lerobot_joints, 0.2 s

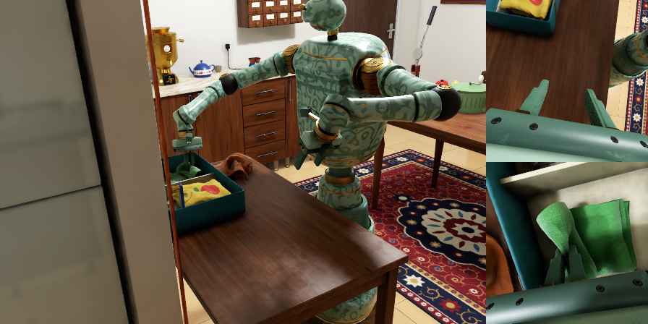R joints 75 35 -84 65 109 -78 -42, 585 -235 846, 7 23 -97, 100 0 8, 9. L joints 75 82 -69 109 139 -88 -43, 415 341 1028, 7 -50 -86, -100 0 -8, 60. Torso joints 342. Base. Camera 1100 1284 1520, -41 -83 -38, -88 46 -5
{"right_j1.pos": 74.6, "right_j2.pos": 35.4, "right_j3.pos": -83.9, "right_j4.pos": 65.0, "right_j5.pos": 108.8, "right_j6.pos": -78.1, "right_j7.pos": -41.7, "right_grip.pos": 8, "left_j1.pos": 75.0, "left_j2.pos": 82.3, "left_j3.pos": -68.9, "left_j4.pos": 109.3, "left_j5.pos": 139.0, "left_j6.pos": -88.2, "left_j7.pos": -42.7, "left_grip.pos": 55, "t1.pos": 342.0, "forward.pos": 0.0, "left.pos": 0.0, "turn_left.pos": 0.0}

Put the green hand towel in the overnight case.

{"right_j1.pos": 74.1, "right_j2.pos": 32.9, "right_j3.pos": -83.8, "right_j4.pos": 60.1, "right_j5.pos": 111.6, "right_j6.pos": -80.7, "right_j7.pos": -43.4, "right_grip.pos": 5, "left_j1.pos": 75.0, "left_j2.pos": 82.3, "left_j3.pos": -68.9, "left_j4.pos": 109.3, "left_j5.pos": 139.0, "left_j6.pos": -88.2, "left_j7.pos": -42.7, "left_grip.pos": 55, "t1.pos": 342.0, "forward.pos": 0.0, "left.pos": 0.0, "turn_left.pos": 0.0}
